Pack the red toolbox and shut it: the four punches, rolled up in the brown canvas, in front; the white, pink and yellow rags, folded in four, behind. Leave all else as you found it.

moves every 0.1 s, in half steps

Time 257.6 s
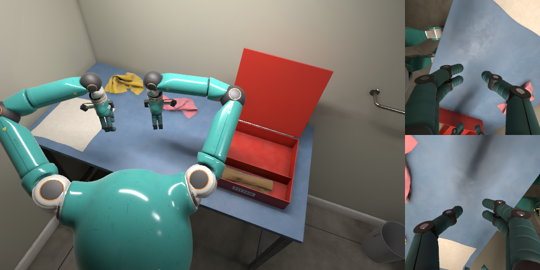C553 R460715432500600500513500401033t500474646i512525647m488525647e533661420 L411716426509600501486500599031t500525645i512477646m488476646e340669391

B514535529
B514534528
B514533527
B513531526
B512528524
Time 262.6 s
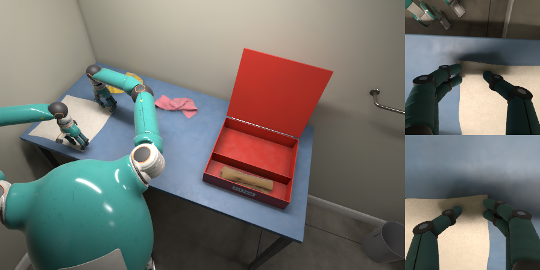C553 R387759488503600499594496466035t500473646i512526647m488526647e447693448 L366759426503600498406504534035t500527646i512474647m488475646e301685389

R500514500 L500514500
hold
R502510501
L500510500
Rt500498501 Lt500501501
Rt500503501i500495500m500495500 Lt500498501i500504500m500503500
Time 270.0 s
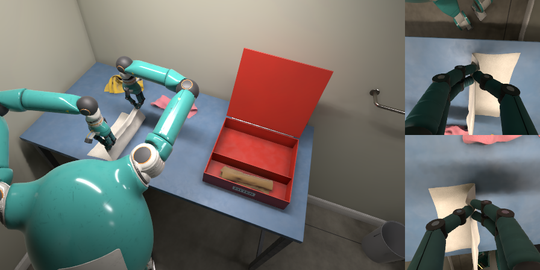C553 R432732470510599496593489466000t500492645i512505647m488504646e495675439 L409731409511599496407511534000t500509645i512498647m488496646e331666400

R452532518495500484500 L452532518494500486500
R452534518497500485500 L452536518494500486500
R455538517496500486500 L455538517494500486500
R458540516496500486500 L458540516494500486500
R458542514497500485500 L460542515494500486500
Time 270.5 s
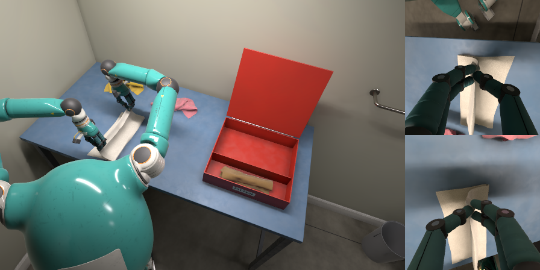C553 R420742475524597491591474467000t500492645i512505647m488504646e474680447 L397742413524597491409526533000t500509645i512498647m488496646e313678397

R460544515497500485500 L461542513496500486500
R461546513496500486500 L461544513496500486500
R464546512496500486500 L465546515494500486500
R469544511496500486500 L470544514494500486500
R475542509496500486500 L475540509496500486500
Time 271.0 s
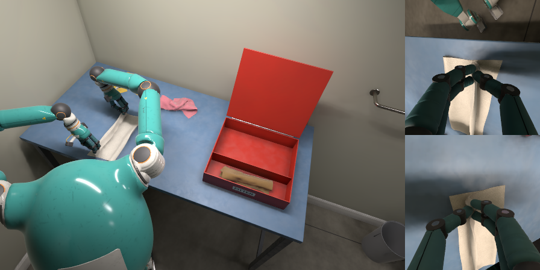C553 R411754478537592487586461468000t500492645i512505647m488504646e454688448 L388754417537592486414540532000t500509645i512498647m488496646e302691391

R480534508497500489500 L480534508498498490500
R486526506498500492500 L486526506498498495500
R494514503 L495514502497500496500
L498506499
L500500500
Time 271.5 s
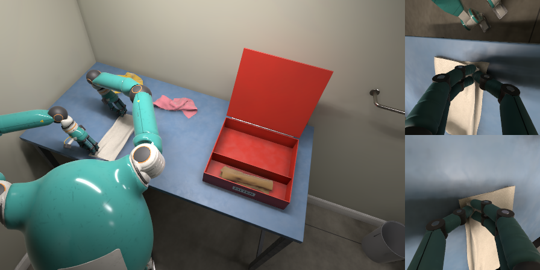C553 R408758479541590485584456469000t500492645i512505647m488504646e445692447 L386758417541590485416544531000t500509645i512498647m488496646e298696388

hold
R499500502
Ri500488494 Lt500487494i500512494m500510495
R497498501499500502500t500508496i500494496m500495497 L500498500501500503500t500492496i500505496m500504497
R497496501501500503500t500496499i500506498m500507499 Lt500503499i500492499m500493499
R497496501502500505500t500488500i500514499m500514500 L497496501503500504500t500511501i500484500m500485501
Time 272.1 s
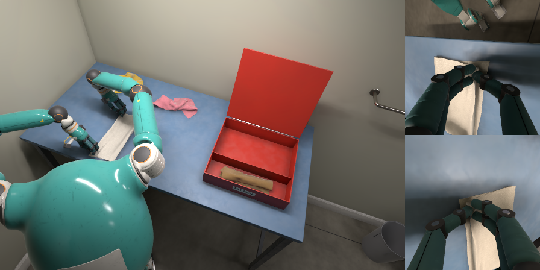C553 R408758479540590485585457469000t500492644i512506646m488506646e445692447 L386758417540590485415543531000t500509644i512496646m488494646e298696388

R497496501502500505500t500486501i500515500m500515500 L496496503503500506500t500513502i500483501m500485501
R497496501502500505500i500511501m500511501 L496494503503500506500i500488501
R496496500502500505500t500496501i500505501m500505501 L497496501502500505500t500504500i500495500m500496500
R497496501502500505500 L497496501502500505500
R497496501
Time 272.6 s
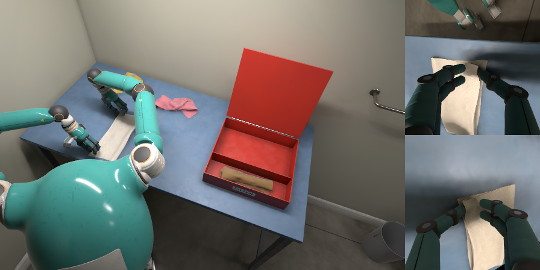C553 R407757479536592487587462468025t500479645i512520647m488520647e448691447 L385757418536593487413538532024t500521645i512480647m488480647e299693389

hold
L498500499
hold
hold
R502502501t500505500i500495500m500495500 L502500501t500496500i500504500m500504500
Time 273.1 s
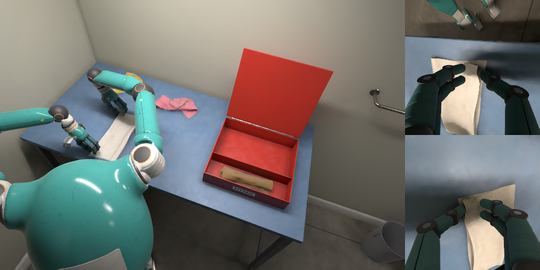C553 R407757480535593487587462468025t500479646i512520647m488520647e448691447 L384757418535593487413537532024t500521645i512480646m488480647e299693389

Rm500494500 L502502501499500497500i500505500m500505500
R503504499499500497500t500505500i500494500m500494500 L503504499t500496500m500505500
R501504498498498495500t500505500i500494500m500494500 L503504499497500496500t500496500i500505500m500505500
R501504498498498495500t500505500i500494500m500494500 L504504497498500495500t500496500i500505500m500505500
Rt500505500i500494500m500494500 L503504499498500495500t500496500i500505500m500505500
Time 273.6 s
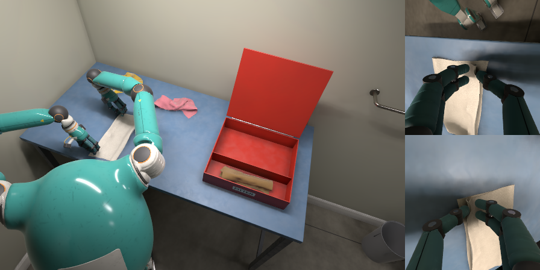C553 R407757479538591486586459469007t500487646i512511647m488511647e447692447 L385758418538591486414541531010t500514645i512488647m488488647e299694388

R503504499499500497500t500505500i500494500m500494500 L503504499497500496500t500496500i500505500m500505500
R503504499498500495500t500505500i500494500m500494500 L504504500497500496500t500496500i500505500m500505500
R503504499t500505500i500494500m500494500 L503504499t500496500i500505500m500505500
R500502500499500497500t500505500i500494500m500494500 L501502498499500497500t500496500i500505500m500505500
Rt500506499i500494499m500494499 Lt500496500i500505500m500505500
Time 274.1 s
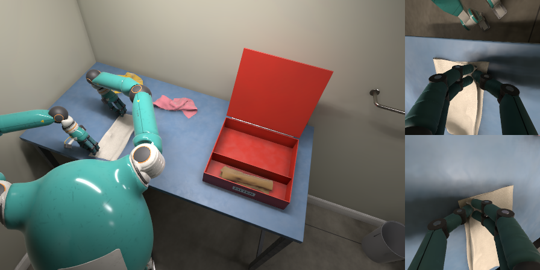C553 R408758479541590485585456470000t500492647i512506648m488505648e445692447 L386758417541590485415544531000t500509645i512494647m488494647e298696388

Rt500505498i500495498m500495498 Lt500496500i500505500m500506500
Rt500511495i500490495m500490495 Lt500495500i500505500
Rt500517492i500486493m500486493 Lt500498499i500503499m500503499
Rt500518490i500484492m500484492 Lt500491496i500507496m500508496
Rt500518491i500485493 Lt500485493i500512494m500513494
Lt500482491i500514493m500515492
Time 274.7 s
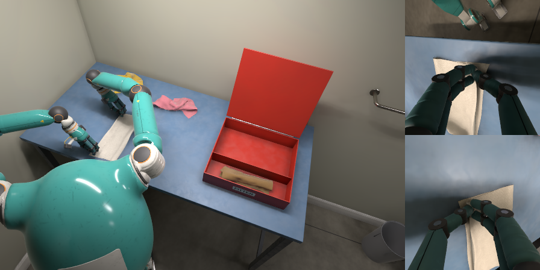C553 R408758479541590485585456470000t500493646i512505648m488504648e445692447 L386758417541590485415544531000t500508646i512497647m488496648e298696388

Lm500515493
hold
hold
R506490501502500505500 L506490501503500504500
R517472502504500514500 L516474504505500512500
R525452504506500519500 L523454503508500520500
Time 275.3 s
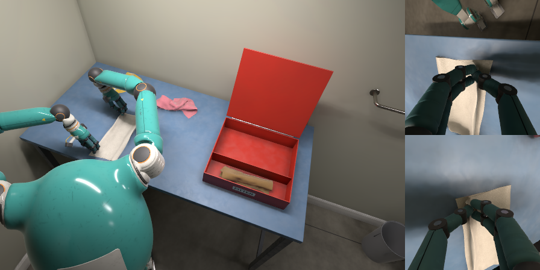C553 R410754480535593487587463469000t500493646i512505648m488504648e450690448 L388755418536592487413538532000t500507646i512498647m488497647e300693390

R528438503507500522500 L527438501508500523500
R523430499508500520500e572450497 L524428497508500520500
R518426496507500517500 L518426496505500516500
R514424494504500514500 L514426494504500514500
R514424494502500513500 L514424496504500514500
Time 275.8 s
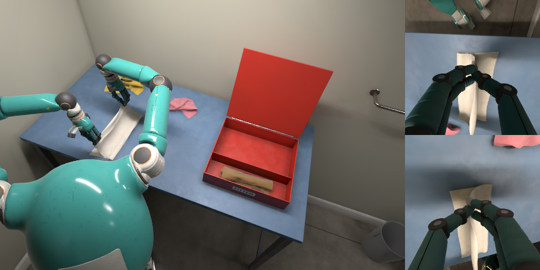C553 R414735479519598493592479467000t500493646i512505648m488504648e467678447 L393735417520598493408521533000t500507646i512498647m488497647e310677395

R516426495503500511500 L514426494504500514500
R516426495505500512500 L514426494504500514500e537438499
R514424496504500514500 L514426494504500514500
R514426496502500513500 L512426495505500512500
R511426497503500511500 L509426496503500511500
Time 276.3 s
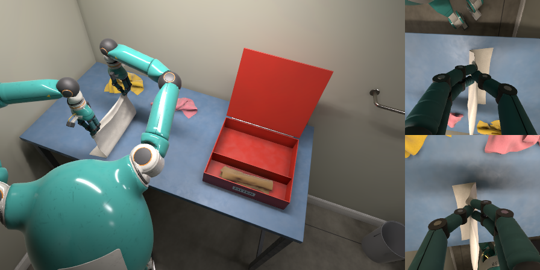C553 R418715478508600497594492467000t500493646i512505648m488504648e477670444 L396715416508600497406509534000t500507646i512498647m488497648e320662394

R508426498503500506500 L508426498502500508500
R506424497502500505500e501460485 L508426498502502505500
R506426497502500505500e501452480 L506426497502502505500
R508426498502500505500e500452479 L506426497502500505500
R508426498502500505500e498454478 L508426498503500506500
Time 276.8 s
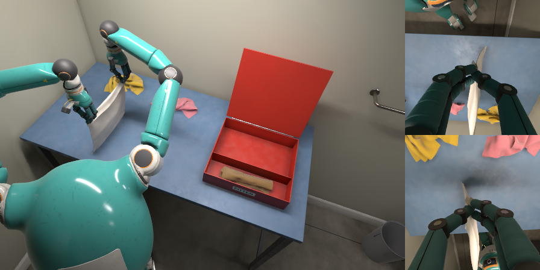C553 R420694477502600499594498467000t500493646i512505648m488504648e478659439 L398694415503600499406503534000t500507646i512498647m488497648e327650391

R494452503502502508500 L494452503502500508500
R472490510505500512500 L471490512505500512500
R455528517503500511500 L455526517504500514500
R449546518504500509500 L451544519503500511500
R449552518502500508500 L451554519502500508500
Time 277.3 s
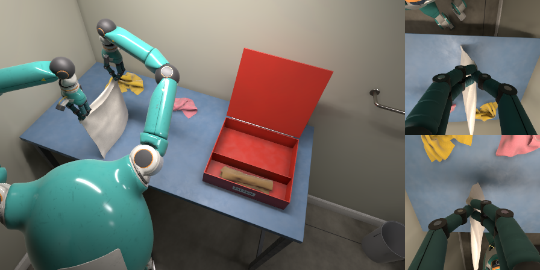C553 R411697481493600503594508467000t500493646i512505648m488504648e475658439 L389696419493600502406493534000t500507646i512498647m488497648e326649390

R449552518503500506500 L451554519
R449554518502500505500 L449552518503500504500
R448554517502500505500 L448552520502498505500
R448552517502500505500 L449554518502500505500
R449552518502500505500 L449554518502500505500
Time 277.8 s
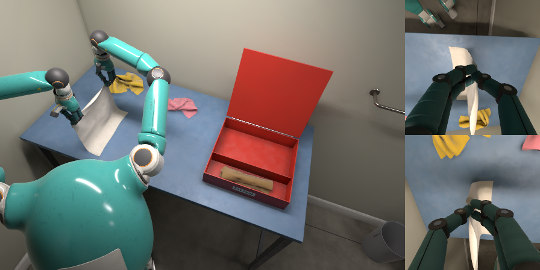C553 R397711486488599504593512466000t500493646i512505648m488504648e466665443 L375711424489599504407488534000t500507645i512498647m488497648e316657389

R449552518502500505500 L449552518503500504500
R449552518504500505500 L451552519503500504500
R452550518504500505500 L452550518502500505500
R458546516502500505500 L458544516502500505500
R464538512 L466536513
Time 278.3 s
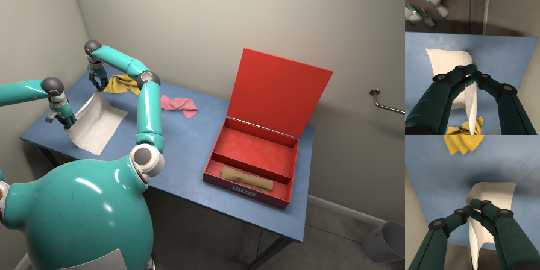C553 R384724490484599505593517467000t500493646i512505648m488504648e456673446 L362724429484599505407484534000t500507645i512498647m488497648e307664388

R470530509501500503500 L472530510501500503500
R481518506 L481518506
L495508502502500501500
R500500500502500501500 L500502500
hold
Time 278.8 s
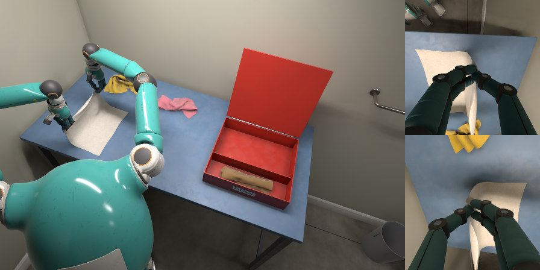C553 R381727491483598506593518467000t500493646i512505648m488504648e452675446 L359728430483598506408482534000t500507645i512498647m488497648e305667387

hold
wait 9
R502502501 L503500499
R510508498497500496500 L511506497497500496500
R521516495496500491500 L524514493496500491500
R530526491496500486500 L535522489495500488500
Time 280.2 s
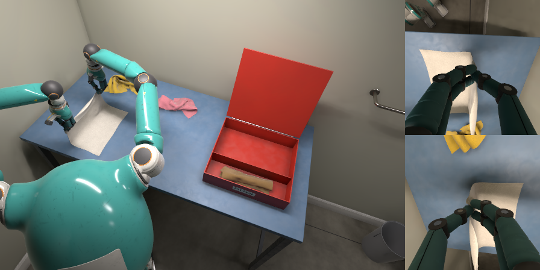C553 R383729491486599505593514467000t500493646i512505648m488504648e452676446 L362729429487599505407486534000t500507645i512498647m488497648e305668388

R535532489495502484500 L542526486496500486500
R538536488494502486500 L542530486494500486500e506514510
R535536489495500488500 L540534485494500486500
R533538488496500491500 L536538488497500489500
R533542488496500491500 L534542487497500489500
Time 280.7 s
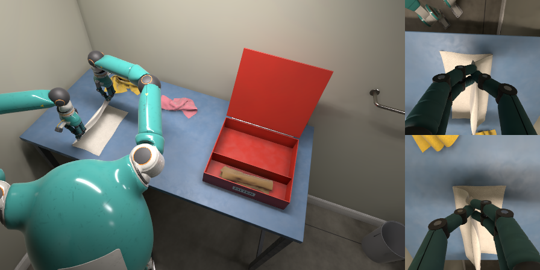C553 R393739488498600500594502466000t500493646i512505648m488504648e456678447 L373738425498600500406498534000t500507645i512498647m488497648e307673391

R531542489497500489500 L533542488497500489500
R529542488497500489500 L533544488497500489500
R528544490496500491500 L531546489496500491500
R524544493496500491500 L526546489496500491500
R519544494498500492500 L520546492497500489500
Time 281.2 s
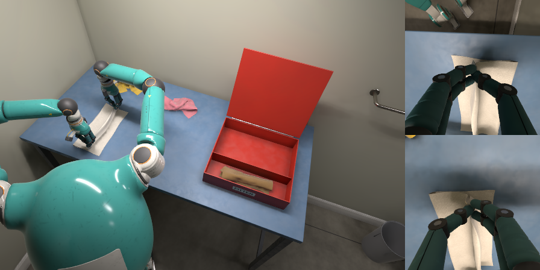C553 R401751485508600497594492466000t500493646i512505648m488504648e459683448 L382750422507600497406508534000t500507646i512498647m488497647e309681395

R513540493498500492500 L516542495498500490500
R510534494497500494500 L512534495498500492500
R508524498498500495500 L509524496498500495500
R504514500m500485493 L504514497
L500506500
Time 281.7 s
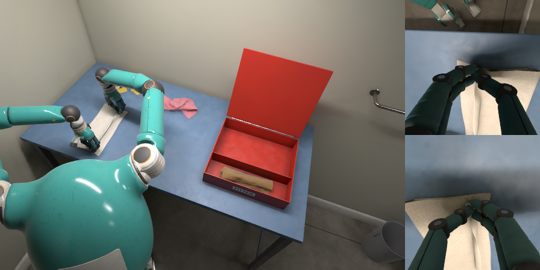C553 R403758484513599495593486466000t500493646i512505648m488504648e459686448 L385758421513599495407514534000t500507646i512498646m488497647e309688395

hold
hold
hold
R510502498502500505500t500517491 L509500496502500505500
R519502494504500514500t500509495i500494496m500494496 L517500493504500514500t500492495i500503497m500505496
R524502493505500516500t500493498i500509498m500510498 L523502492505500516500t500508499i500488500m500489499
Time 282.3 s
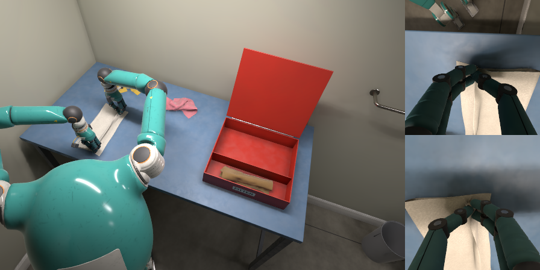C553 R405758483508600497594491466000t500493646i512505648m488504648e464686448 L386758420509600497406509534000t500507645i512498646m488497647e312686397

R522502493506500514500t500482499i500520499m500520499 L522500493506500514500t500519500i500477500m500478499
R512500495504500509500t500479500i500521500m500522500 L512500495504500509500t500521501i500477501m500477500
Rt500481501i500515501m500515501 Lt500514501i500485500m500485500
Rt500491500i500506500m500506500 Lt500505500i500494500
Rt500499500 Lm500499500
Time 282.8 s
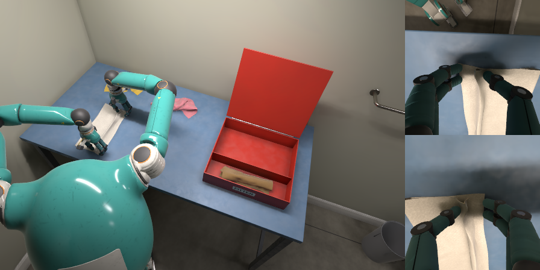C553 R408759482501600500594499466039t500470645i512526647m488526647e472685448 L389758419502600500406502534036t500527646i512475646m488474646e317685400

Rt500503500
hold
hold
hold
R500476500498502499500t500498500i500502500m500502500 L500476500498502499500t500502500i500498500m500498500
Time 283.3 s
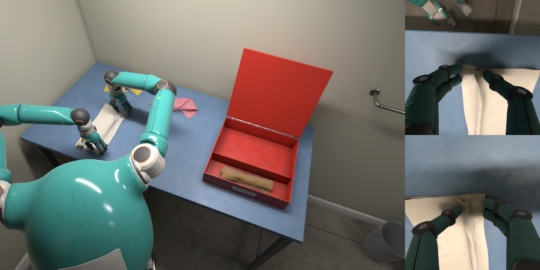C553 R408758482502600499594498466036t500473645i512526647m488526647e472685448 L389758419502600499406502534036t500527645i512474646m488474646e317684400

R500452500499506497500 L499452502499506497500
R500442496501514498500 L491444509499514497500
R502450488498522499500 L483450516498522499500
R501466485498528499500 L476466524500528500500
R503482481498532499500 L472482531500532500500
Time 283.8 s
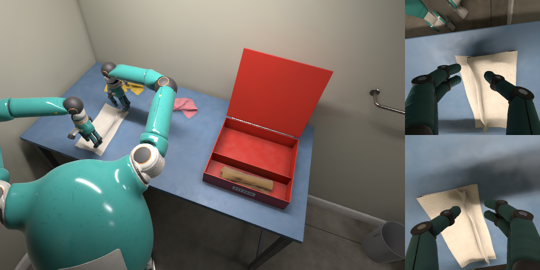C553 R408746479502600498586497449040t500471645i512528647m488528647e472679447 L385746423503600498414504551039t500529645i512473647m488472646e314679397

R502490479500534500500 L470490531500534500500
R502490479500534500500e509484496 L471490532500534500500
R502490479500534500500e507480495 L470490531500534500500
R503490481500534500500e509488496 L471490530500534500500
R503488481500534500500e509488496 L470490531502534501500
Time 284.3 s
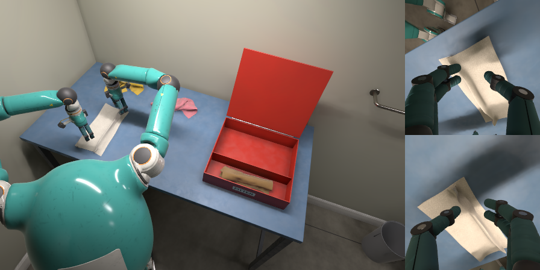C553 R409743474502600498565497424040t500471645i512528647m488528647e475676446 L377743432503600497435504576039t500529645i512473647m488472646e311680396

R502492479498534499500e509490496 L470492531502534501500
R501494478498534499500 L474494532500534500500
R495492479499536502500 L478492533501534498500
R489498478498534504500 L488498532501534498500e505500503
R485502476498534504500 L494502533501534498500
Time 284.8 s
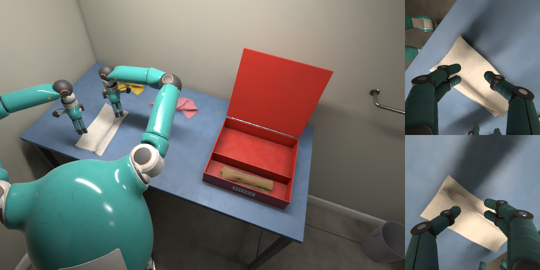C553 R407742468500600496537497407040t500471645i512528647m488528647e477674445 L371742440503600496462505592039t500529645i512473647m488472646e311681396

R482502474501534503500 L500502534502534496500
R481502476501534503500 L500504534502534496500
R481502476500534504500 L497502535502534496500
R481504476498532504500 L500504534500534496500
R481504476498534504500 L500504534500534496500
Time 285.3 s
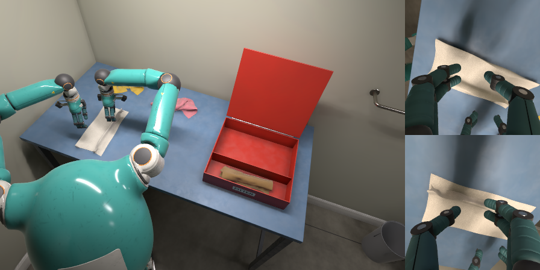C553 R402742461496600497506497400040t500471645i512528647m488528647e476673445 L371742450505600495494505600039t500529645i512473647m488472646e315684399

R480504474500534504500 L500504534502534496500
R480504474500534504500 L499504536502534496500
R481504476500532504500 L500504534502534496500
R483504477498530504500 L499504531502530496500
R484502480498528504500 L499502527501528498500
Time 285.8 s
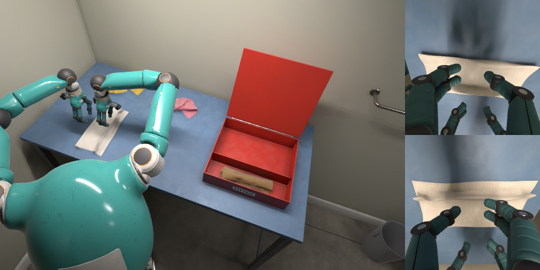C553 R397743455492600499476497403040t500471645i512528647m488528647e475672445 L370743459507600494524504597039t500529645i512473647m488472646e321687402

R486502484501522503500 L499502522501522498500
R490502488501516503500 L500502516501516498500
R497502494499510502500 L500502509
L501500503500502500500
R500500500
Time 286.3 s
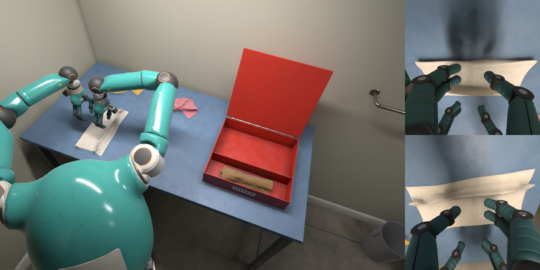C553 R395744453490600500466496406040t500471645i512528647m488528647e474671445 L371744462507599493534504594039t500529645i512473647m488472646e325687403

L500500500
hold
R497506501500498500500 L501508498501498498500
R494516503501496503500e495504502 L505516498
R491524504501494503500e496506503 L508522498499496497500
R488526505503494504500 L509526496498494495500
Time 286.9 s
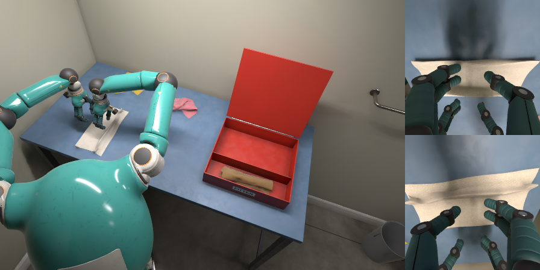C553 R394746453489599500468496405040t500471645i512528647m488528647e473672445 L372746461509599494532503595039t500529645i512473647m488472646e324689403

R488530505502494505500 L510532494498492495500
R488528505502494505500 L509528496500492496500
R491530504501494503500 L509530496499494497500
R491530504501496503500 L506530497499496497500
R494530503501498503500 L505530498
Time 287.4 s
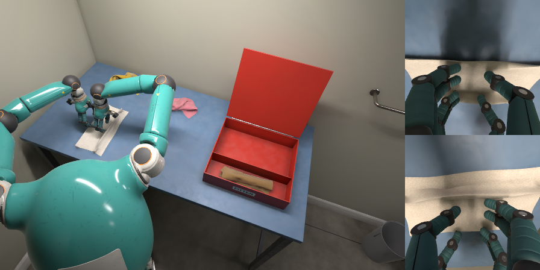C553 R391755455486599500473496404040t500471645i512528647m488528647e471677447 L374755460513599493527503596039t500529645i512473647m488472646e323694403

R496530503 L504530497
R498524499 L503524499
R498516499 L503516499
R500512500 L500512500
hold
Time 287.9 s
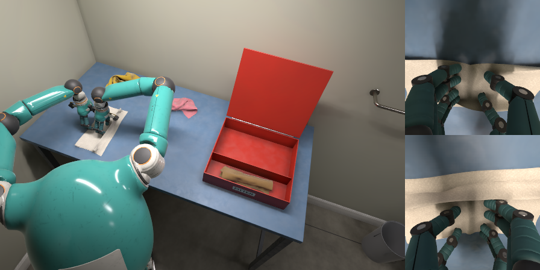C553 R390759455485599501474497404039t500471645i512527646m488528647e470679447 L375759460513599494527503596038t500528645i512474646m488472646e323697403

Ri500501501 Li500498501
Rt500500501
Rt500503501i500497501m500496500 Lt500497500i500502501m500504500
Rt500504501i500496501m500495500 Lt500496500i500503501m500505500
Rt500505500m500495500 Li500503501
Rt500505500i500496500m500495500 Lt500496500i500504501m500505500
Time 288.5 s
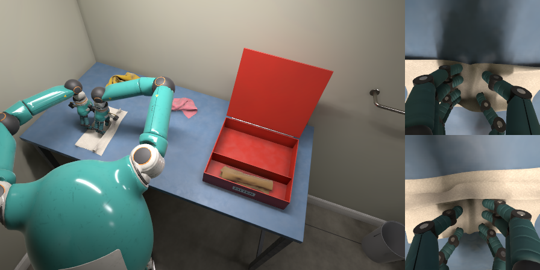C553 R390759455485599501474497404032t500475645i512524646m488523647e470679447 L375759460513599493527503596031t500525645i512476646m488477646e323697403

Rt500505500i500496500m500495500 Lt500496501m500505500
Rt500505500i500496500m500495500 Lt500496501i500504501m500505500
Rt500504500i500496500m500495500 Lt500496500i500504501m500505500
Rt500504500m500495500 Lt500495500i500504501m500505500
Rt500504501i500497501m500495500 Lt500495500i500504501m500505500
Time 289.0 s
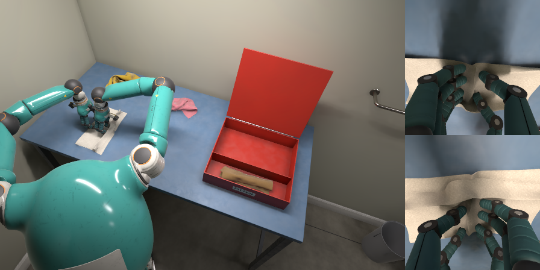C553 R390759455485599501474497404018t500482645i512520646m488516647e470680447 L375759460513599493527503596019t500519645i512481646m488484647e324697403

Ri500497501m500495500 Lt500495500i500504501m500505500
Rt500504501i500502501m500495500 Lt500495500i500504501m500505500
Rt500504500m500495500 Lt500495500i500504501m500505500
Rt500505500m500495500 Lt500495500i500504501m500506500
Rt500504500i500503501m500495500 Lt500494500i500504501m500506500
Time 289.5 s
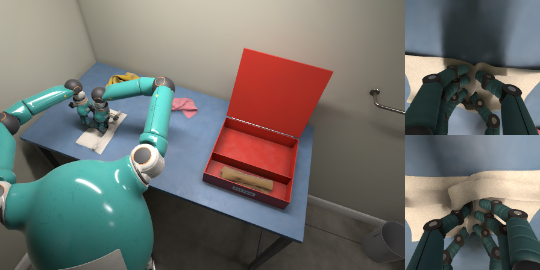C553 R390759455485599501474497404008t500489645i512519645m488509647e470680447 L375759460513599493527503596007t500512646i512487646m488490647e324697403

Rt500504501m500494500 Lt500494499i500504500m500506499
Rt500504500m500494499 Lt500494499i500505500m500507499
Rt500499500m500493499 Lt500494499m500507499
Rt500502499i500499500m500496498 Lt500495500i500499500m500507499
Rt500508497i500495499m500492496 Lt500496499i500502500m500505498
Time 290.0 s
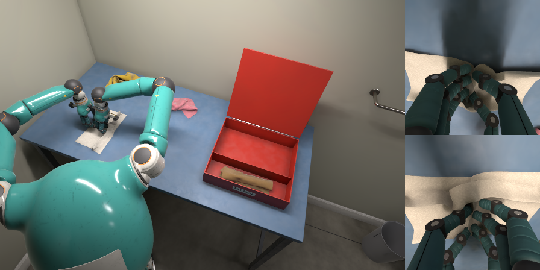C553 R390759455484599501474497404004t500491645i512518645m488506648e470680447 L375759460513599493527503596000t500508646i512490646m488493648e323697403

Rt500514494i500491498m500488494 Lt500490495i500507497m500510495
Rt500515493i500491497m500487493 Lt500485492i500512496m500514493
Lt500485492i500513495m500515493
Rm500486494
Ri500495499
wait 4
R502498501 L498498499
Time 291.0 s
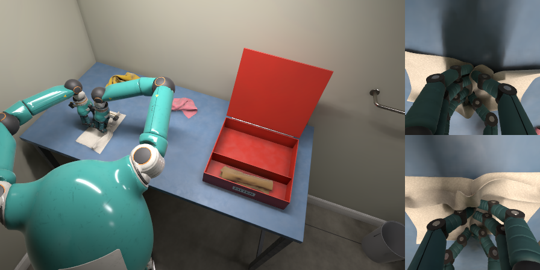C553 R390759455484599501474497404000t500494644i512514644m488506647e470680447 L375759460513599493527503596000t500506645i512492646m488493647e323697403

R502486501 L498486499
R502470501 L498472499i500510496
R503460499 L500460500
R501456498i500495498 L500456500
R500454500 L498454499
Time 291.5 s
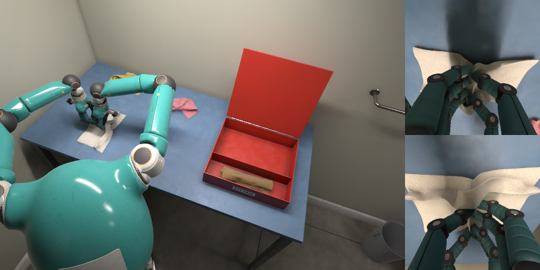C553 R390751455485599501474497404000t500494644i512513644m488507647e471676446 L375751459513599493527503596000t500506645i512493646m488494647e323692403

R500448500e502470492 L497448501
R500446500 L498444499
R501442498 L498440499
R501440498 L499440497
R500440500 L498440499
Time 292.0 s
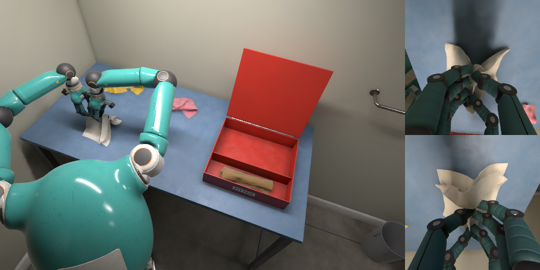C553 R390735455484599501474496404000t500494644i512513644m488507647e472669444 L375736459513599493527503596000t500506645i512493646m488494647e324684403

R500440500 L498440499
R501440498501498498500 L497440496
R499440497501496498500 L497440496500498500500
R497442496500492500500 L495442493500492500500
R496446495498488499500 L492446489500486500500
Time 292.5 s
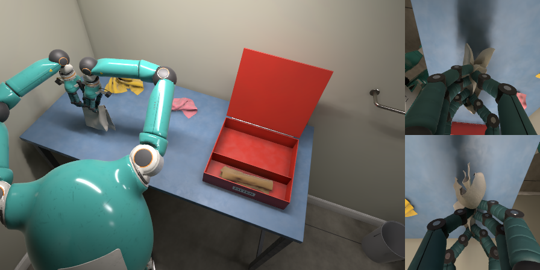C553 R390719454485599500477497403000t500494644i512513644m488507647e472662442 L374719458513599494524503597000t500506645i512493646m488494647e325676401

R494448499500484500500 L491448486500482500500
R493452496500480500500e489478492 L490450485498480499500
R493458496500480500500 L490456485498480499500
R494460499500480500500 L491460486500482500500
R494468499500482500500 L491468486500484500500
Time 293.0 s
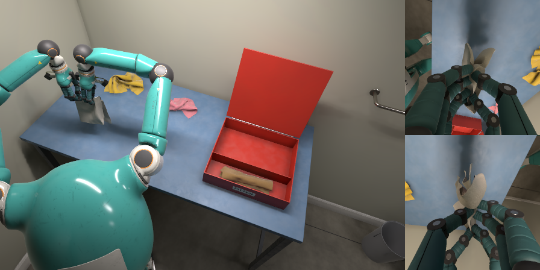C553 R388706453485599497494496400000t500494644i512513644m488507647e469658440 L372706454515599496507503600000t500506645i512493646m488494647e322669398

R496474498501486498500 L494474490500486500500
R498486499 L497486494
R498496499500498500500
hold
hold
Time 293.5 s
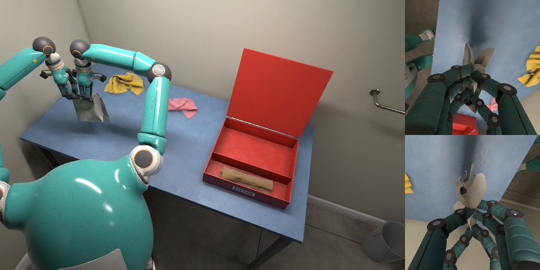C553 R387702453485599497501497400000t500494644i512513644m488507647e468657440 L371703453515599497500503600000t500506645i512493646m488494647e320667397

hold
L500500500500498500500
hold
hold
hold
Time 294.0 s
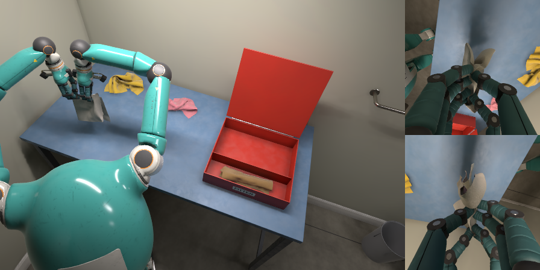C553 R387702453485599497501497400000t500494644i512513644m488507647e468657440 L371703453515599497500503600000t500506645i512493646m488494647e320667397

hold
hold
hold
hold
hold
